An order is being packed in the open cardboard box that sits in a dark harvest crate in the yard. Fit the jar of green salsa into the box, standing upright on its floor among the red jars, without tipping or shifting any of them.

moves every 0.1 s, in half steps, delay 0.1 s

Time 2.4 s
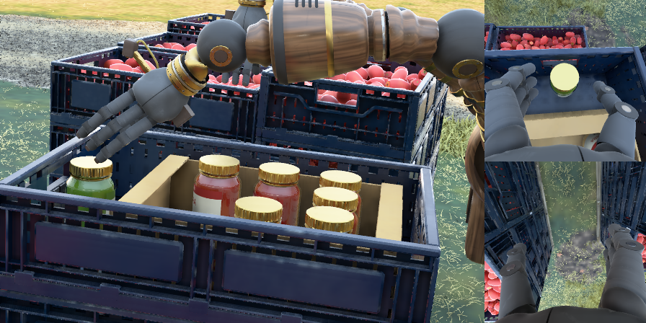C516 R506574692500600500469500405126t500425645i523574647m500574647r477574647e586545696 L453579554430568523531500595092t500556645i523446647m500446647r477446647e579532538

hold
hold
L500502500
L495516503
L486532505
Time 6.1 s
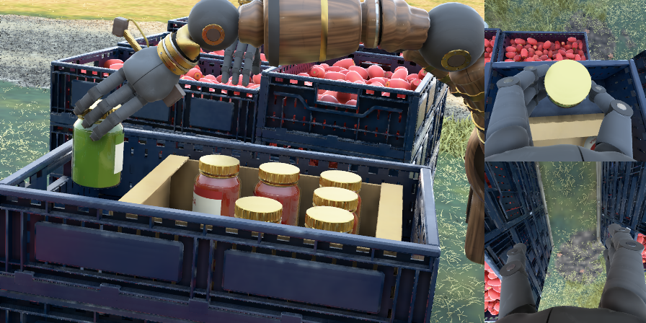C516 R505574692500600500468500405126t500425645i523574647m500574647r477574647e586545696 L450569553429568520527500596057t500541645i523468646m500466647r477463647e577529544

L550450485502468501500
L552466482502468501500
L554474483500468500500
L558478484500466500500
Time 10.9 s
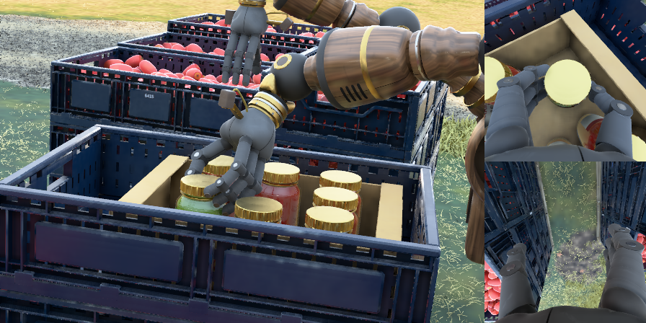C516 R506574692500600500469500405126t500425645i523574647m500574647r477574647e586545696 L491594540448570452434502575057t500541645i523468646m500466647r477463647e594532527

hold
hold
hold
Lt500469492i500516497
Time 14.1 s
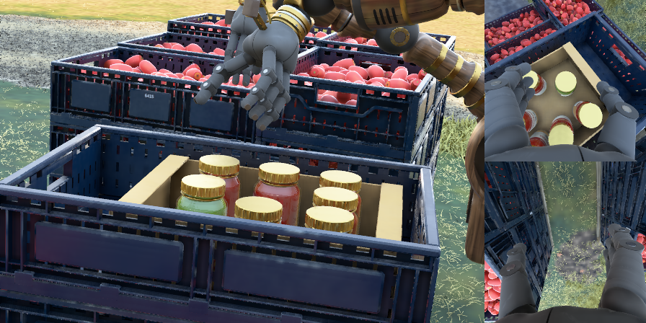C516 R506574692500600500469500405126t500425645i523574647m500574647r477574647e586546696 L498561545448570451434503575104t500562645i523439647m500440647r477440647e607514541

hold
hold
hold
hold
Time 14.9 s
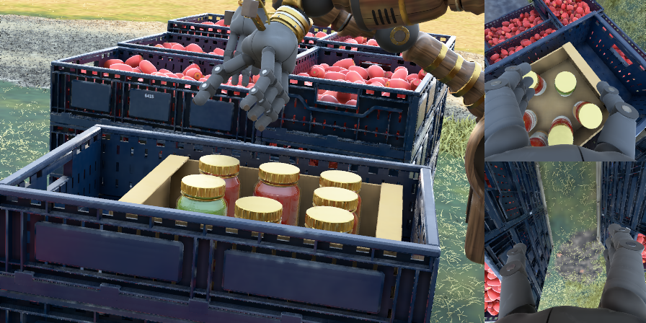C516 R505574692500600500469500405126t500425645i523574647m500574647r477574647e586545696 L498561545448570451434503575104t500562645i523439647m500440647r477440647e607514541

hold
L498500503
hold
hold
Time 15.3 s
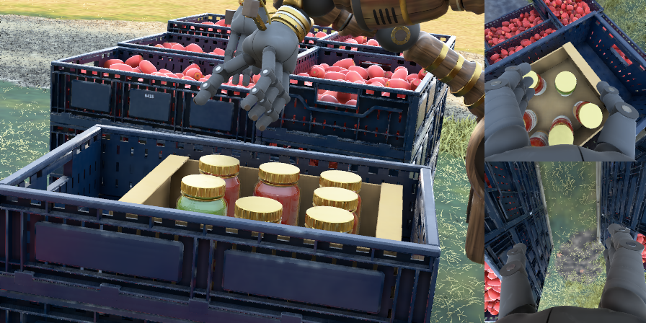C516 R506574692500600500469500405126t500425645i523574647m500574647r477574647e586545696 L498561545448570451434503575104t500562645i523439647m500440647r477440647e607514541

hold
hold
L501500498
L502500497
hold
R503498500
R500498500 L502498501
R498500499 L500500500
hold
hold
R501498498
hold
hold
hold
R502498501
hold
hold
hold
hold
L503498500
R502498501
hold
hold
R502500501 L500498500
hold
hold
hold
hold
hold
R502496497 L505498497
hold
R500502497
hold
hold
hold
R500498500 L502498501
hold
hold
hold
R502498501
hold
hold
hold
hold
hold
R500500503
hold
hold
hold
hold
hold
hold
hold
hold
hold
R502498497
L502500497
L501500498
L501500498
hold
hold
hold
R500500500
R502500501 L500498503
L500498503
R502498501
R501498498 L501500498
hold
L500498500
L496500505
hold
hold
hold
hold
hold
L503498500
R502498497 L505498497
R502496497
R500500497
hold
L502498501
hold
R500498500
hold
R500500503 L499500502
hold
hold
hold
R500500500
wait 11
R499500502 L499498502
L498500503
hold
hold
hold
L501498498
L502498497
hold
hold
L502500501
hold
L500500500
hold
hold
hold
hold
hold
hold
hold
hold
hold
R502498501 L502498501
R498500499 L501498498
hold
hold
hold
hold
hold
L499500502
hold
R502498501
done
